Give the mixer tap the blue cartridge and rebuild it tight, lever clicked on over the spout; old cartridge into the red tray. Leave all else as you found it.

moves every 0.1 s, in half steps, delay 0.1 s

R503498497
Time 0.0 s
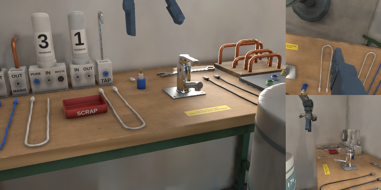C521 R494524402499600500402499481090e575412383

R503496497
hold
Re504510499
Re507516499
Re509520498
Re509520498
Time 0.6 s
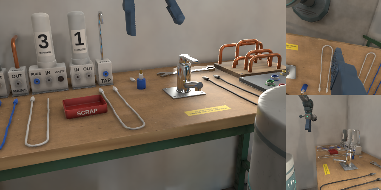C521 R494524402499600500402499481090e577415383

Re510524497
R502496499e512528498
Re513532497
Re513536497
Re513538497
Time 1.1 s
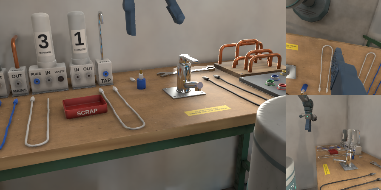C521 R494524402499600500402499481090e580423382

Re513540497
Re513540497
Re512540498
Re510540497
Re509540498
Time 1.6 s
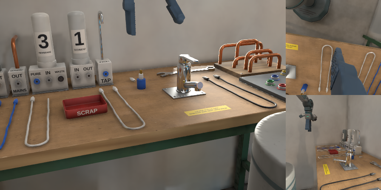C521 R494524402499600500402499481090e584434381

Re509540498
Re509540498
R504498499e507540499
Re506540498
Re504540499
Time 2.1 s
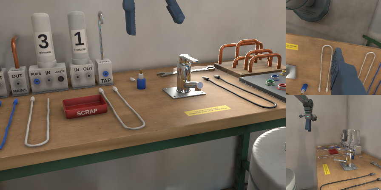C521 R494524402499600500402499481090e586445381

Re504540499
Re502538499
R503500497e502532499
Re500524500
Re500520500
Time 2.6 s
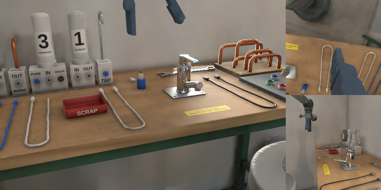C521 R494524402499600500402499481090e587454381

hold
Re500510500
hold
hold
hold
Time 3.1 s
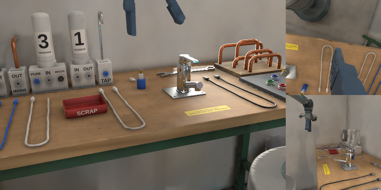C521 R494524402499600500402499481090e587456381

hold
R506498508503500503500
R511498522505500506474
R521498545510498512500
R528498565515496519500
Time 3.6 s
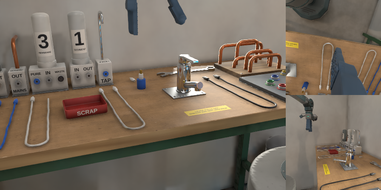C521 R496524408495600504402495480078e591456380

R533496584521496522500
R538494596522498523500
R540494599521498522500
R542496598519496520500
R542504598516496513500
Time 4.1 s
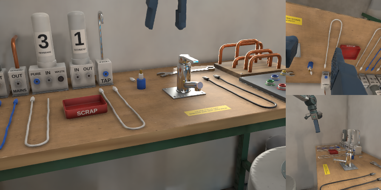C521 R505523433474595520405479475064e605456374

R542514598512496508500
R542528598510498502500
R543538597507498496500
R543548597508500491500
R544552598513500487500
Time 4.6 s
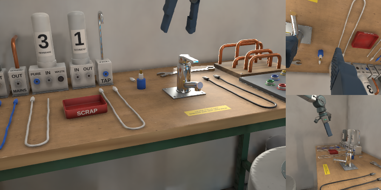C521 R516531460473593526406481471064e600455376

R544554598516500484500
R545554595516500484500
R541550588514502486500
R535542574513502487500
R525528552511500491500
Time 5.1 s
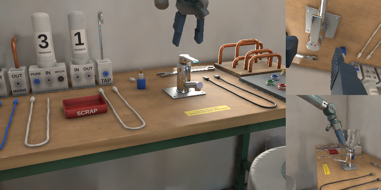C521 R527545484484592537405496470064e591456387

R515516531508500494500
R509506514
hold
hold
hold
hold
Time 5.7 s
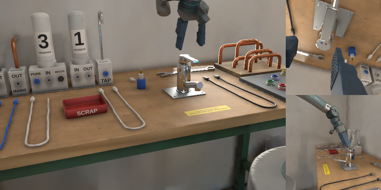C521 R529548489487591540405500469064e589456390

hold
R502496496
hold
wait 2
R500500503
R498504507
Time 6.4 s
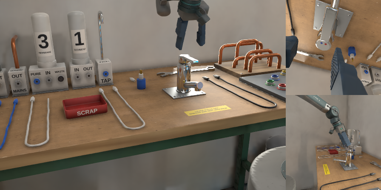C521 R529548489487591540405500469064e589456390

R496514511500502500500
R496522514
R496530514
R497534515
R500532516
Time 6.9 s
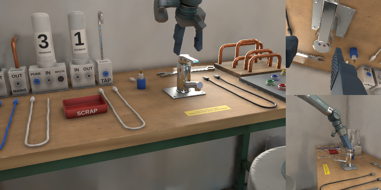C521 R527555493488591540404500470064e586458395

R503528513
R506520508
R507510505
hold
hold
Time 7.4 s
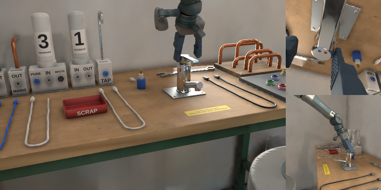C521 R528560496487591540405500470064e584458399

R502498499502500499460
R502498499502500499460
R502498499501500502460
R502498499501500502460
R500498497500500500490
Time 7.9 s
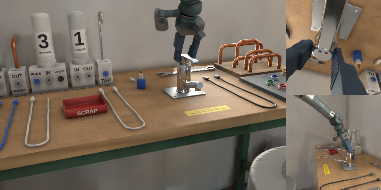C521 R528560496488591541405500470039e584458399

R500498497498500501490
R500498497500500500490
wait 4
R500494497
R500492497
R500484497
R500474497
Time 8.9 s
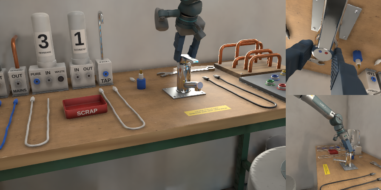C521 R528560496487591540405500470039e584458398

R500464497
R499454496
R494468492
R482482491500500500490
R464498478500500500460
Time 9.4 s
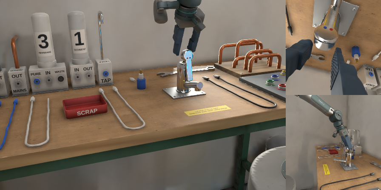C521 R526553494488591540405500470040e585458396

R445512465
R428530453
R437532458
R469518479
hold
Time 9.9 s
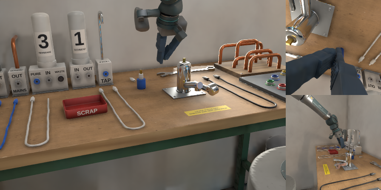C521 R511559485488591541405501470000e579459397

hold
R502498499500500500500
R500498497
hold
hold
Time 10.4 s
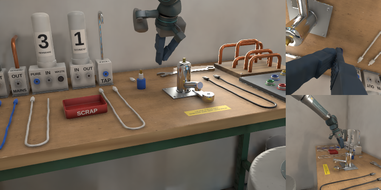C521 R511559485488591540405501470000e579459397

hold
R510496497497510503500
R521494493492522506540
R537490488486540514540
R554488484478558521540
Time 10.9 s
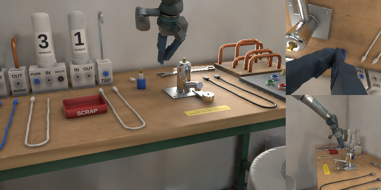C521 R516559484490592537401494487016e581458397

R571488483472578520538
R583494481470592520500
R590508480468598518500
R594522482469598513500
R585534484474588506500
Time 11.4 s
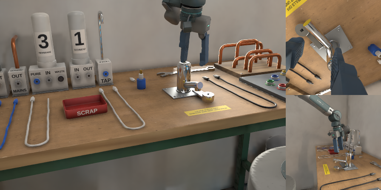C521 R538560480494599516427485567054e587457396

R574538483478574502500
R554530487484552500500
R534518490490530498500
R516508494496514498500
hold
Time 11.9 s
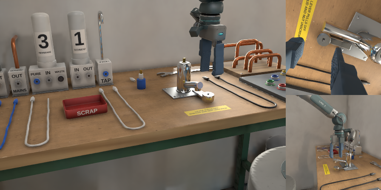C521 R550567478498600505463495593054e588458398

hold
hold
hold
R497502500
R496508501500502500500
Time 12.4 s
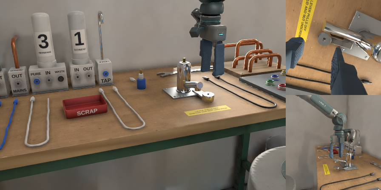C521 R550567478498600505463495593054e588458399

R497522503
R498536501
R500550500
R500556497
R502556496
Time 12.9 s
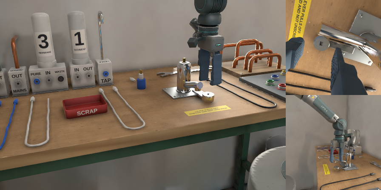C521 R549579478498600504463495593054e585460405

R503550495
R504536492
R504522492
R502508493
hold
